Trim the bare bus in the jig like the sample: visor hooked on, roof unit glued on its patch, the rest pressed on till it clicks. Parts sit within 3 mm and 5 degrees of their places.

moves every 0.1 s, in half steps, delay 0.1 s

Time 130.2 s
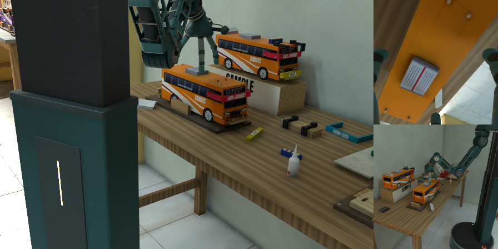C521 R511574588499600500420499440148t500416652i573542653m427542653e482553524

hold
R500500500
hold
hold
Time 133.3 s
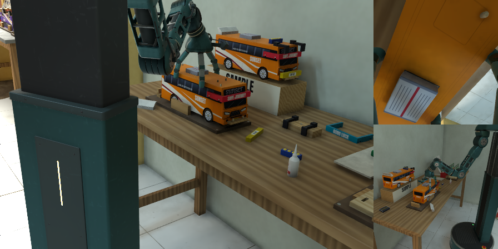C521 R512586587500600499420500439148t500413650i573542652m429541652e481556519

Rt500506501i496498500
Rt500505501m504498500
Rt500505501i496498500m504498500
Rt500507502i494497501m505497500
Rt500509502i492495501m507496501
Rt500508502i491495502m509495502
Rt500518505i485491503m515491503
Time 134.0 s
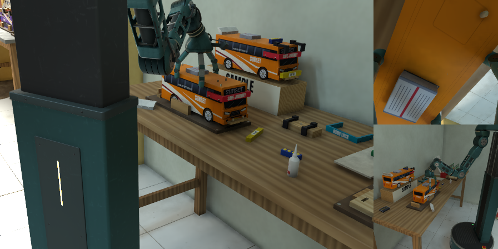C521 R511586587500600499420500439142t500416651i567539651m434538652e480556519

Rt500519505
R502500501i485491503m513492502
Rt500519505m512493502
Rm511493502
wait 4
R502498501
R502494501
R502492501
R502488501
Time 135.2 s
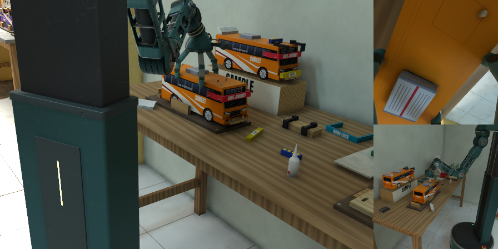C521 R511586587500600499420500439140t500416651i566538652m435537652e481556519

R500484500
R500484500
R500484500
R500486500
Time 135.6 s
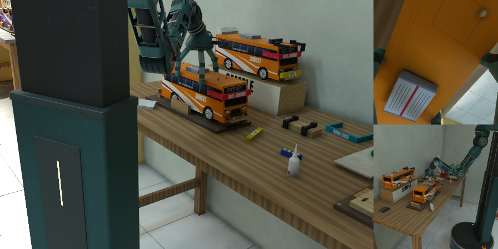C521 R512584587500600499420499439140t500416651i565538652m435537652e481555520

R500484500
hold
hold
hold
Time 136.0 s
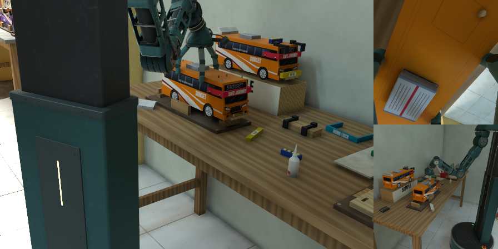C521 R512582587499600499420499439140t500416651i565538652m435537652e481555521

R499496502502500497500
R496496505
R494496508
R493496510
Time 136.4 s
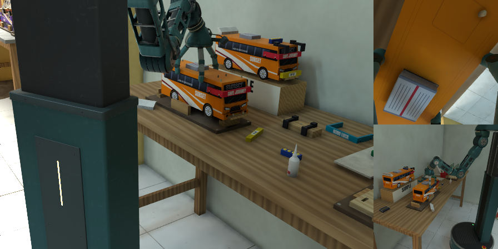C521 R511582588500600499420500440140t500416651i565538652m435537652e481555521

R493496510
R493496510
R493496510
R493496510
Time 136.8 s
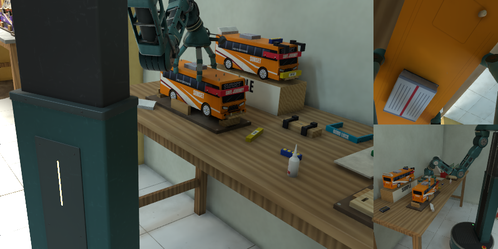C521 R510582590500600499420500440140t500416651i565538652m435537652e480554522

R494496508
R494496508
R491496509
R491496509
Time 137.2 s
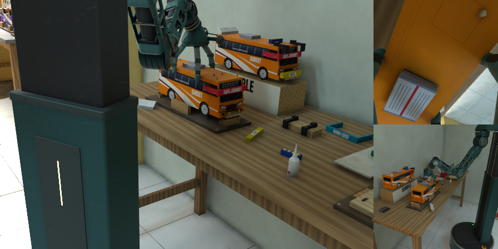C521 R508582592500600499420500440140t500416651i565538652m435537652e480553524

R494496508
R494496508
R494496508
R494496508
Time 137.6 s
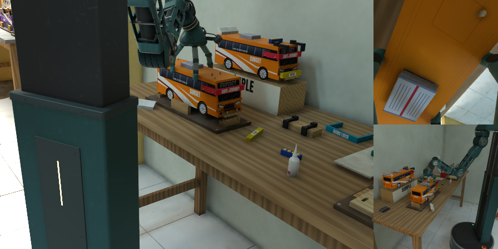C521 R506582594500600499420500440140t500416651i565538652m435537652e479553525

R494496508
R491496509
R493498507
R498502503
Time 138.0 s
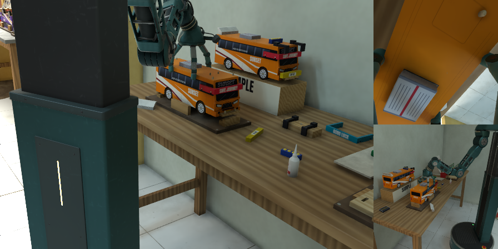C521 R505582596500600499420500440140t500416651i565538652m435537652e479552526

R500504500
R501506498
R501506498
R501506498
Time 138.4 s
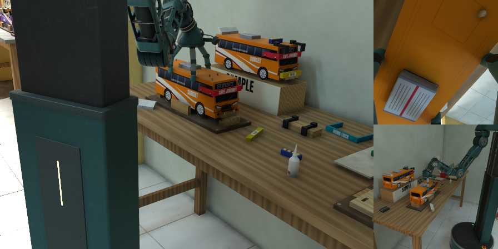C521 R505584596500600499420500440140t500416651i565538652m435537652e478552526

R500506500
R500506500
R500502500
hold
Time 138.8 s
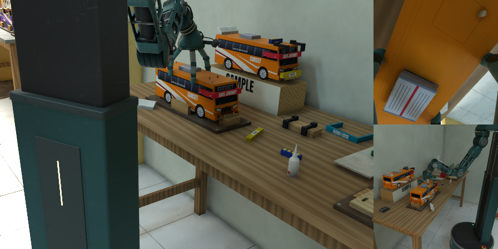C521 R505586596500600499420500440140t500416651i565538652m435537652e478553525

hold
Rt500488495i508505498m493504499
Rt500485493i513508495m487507496
R501498498t500483490i515508494m485508494
R500506497t500491495i513508493m486508493
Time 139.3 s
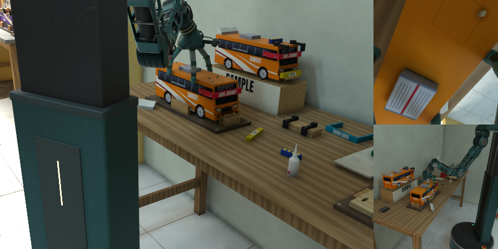C521 R505585596501600500420501440148t500404646i574543649m427542650e478553525

R500506500499500502500t500500501i505503498m494503498
R500502500t500505504i501501501m499501501
Rt500506503m500500501
Rt500504502i500500501m499501500
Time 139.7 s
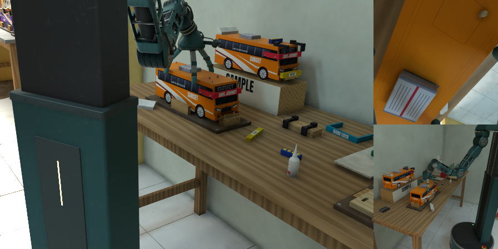C521 R505586596500600500420500439148t500402645i582547646m419547647e478553525

Ri502501500m498501500
Rt500501501
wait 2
R497474500
R490448500501502498500
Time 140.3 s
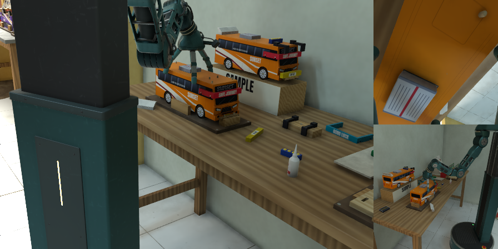C521 R505586596500600499420500440148t500405647i584548647m417548647e478553525

R460440498506508495500
R423450494511516491500
R394474490513522489500
R379500487509526491500
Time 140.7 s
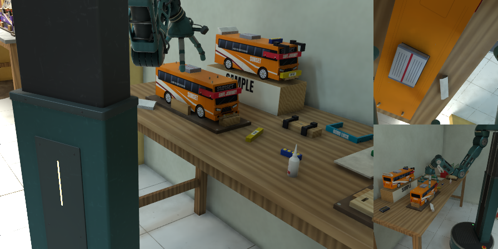C521 R494574595505600506416508447148t500405647i584548647m417548647e473552527

R377524483505528494500
R385542481500530497500
R400562495495530504500
R419576513496530509500
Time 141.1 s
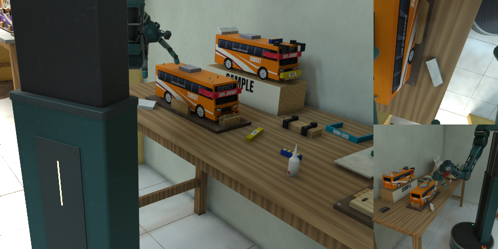C521 R468581592511599507407512466148t500405647i584548647m417548647e460554523

R450586528494528515500
R480584538493522517500
R497568528496514512500
R502550511500506507500
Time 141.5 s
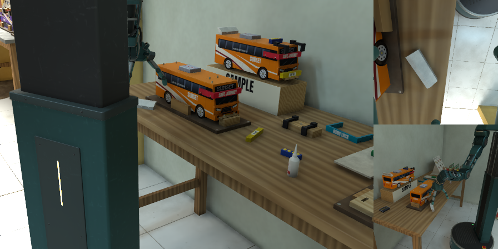C521 R459598597502600500401502484148t500405647i584548647m417548647e456549530

R502526501
R501508498
R500500500
hold
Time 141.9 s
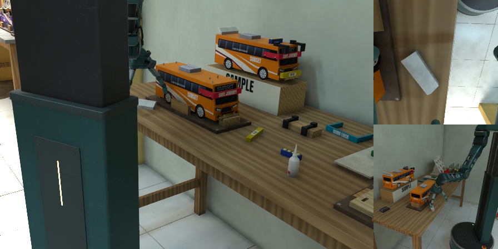C521 R459604598500600501401500485148t500405647i584548647m417548647e456548531

hold
hold
Rt500501500i489494505m511494505
Rt500505502i488493506m508495504
